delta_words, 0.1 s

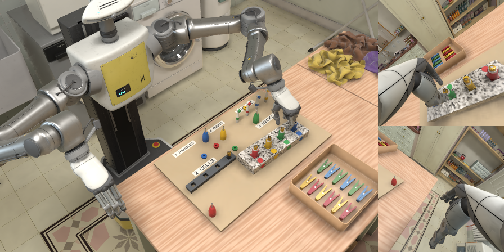R -277 827 516, 0 100 0, 64 0 -76, 104, tips 9 -10 133, 25 112 135, 7 113 135, -11 113 131. L 296 955 874, 1 100 -1, -68 1 73, 14, tips 15 -29 134, 16 -72 135, 7 -46 75, -11 -45 66. Base. Camera 1076, -4 73 68, 100 6 0

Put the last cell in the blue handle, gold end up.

R right 0 L left 39 up 12 near 15 tipaway 0 open 1t500500500i500500500m500499502r500501504 B500500500
